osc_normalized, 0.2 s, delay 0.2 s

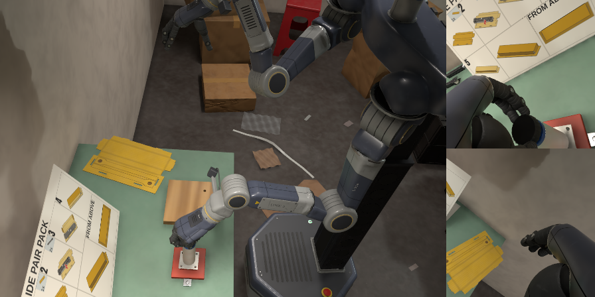R 542 -116 519, 0 0 -100, 100 0 0, 96, tips 15 -12 123, 21 106 124, 4 106 125, -13 107 122, -28 104 102. L 538 287 159, -1 0 -100, -97 -24 1, 31, tips 15 -24 124, 24 -69 125, 6 -69 125, -10 -40 58, -22 -41 52. Base. Camera 546 842 1173, -9 -66 -75, -100 6 7

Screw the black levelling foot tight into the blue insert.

[0.000, 0.000, 0.000, 0.000, 0.000, 0.000, -1.00, 0.000, 0.000, 0.000, 0.000, 0.000, 0.000, 0.000, 0.000, 0.000, 0.000, 0.000, 0.000, 0.000, 0.000, 0.000, -0.002, -0.003, -0.001, 0.001, 0.000, -0.644, 0.68, 0.000, 0.000, 0.000, 0.000, 0.000, 0.000, 0.000, 0.000, 0.000, 0.000, 0.000, 0.000, 0.000, 0.000, 0.000, 0.000, 0.000, 0.000]
